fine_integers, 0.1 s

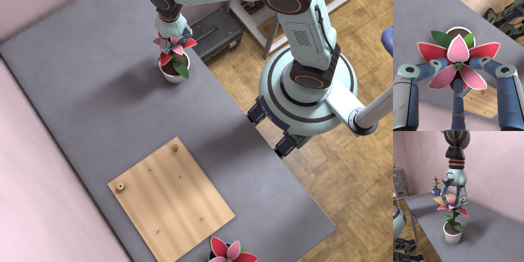R 227 -351 1029, 1 -1 -100, 4 100 -1, 42, tips 0 -29 147, 25 14 146, -25 14 147. Base. Camera 550 203 2160, -17 -23 -96, -79 61 0
22696,-35125,102880,617,31301,-109,4170,0,-2918,14683,2474,1448,14634,-2503,1408,14685,0,0,0

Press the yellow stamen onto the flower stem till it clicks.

22846,-34922,105829,621,31307,-96,4213,0,-2899,14689,2513,1484,14664,-2565,1428,14702,-2,1,0
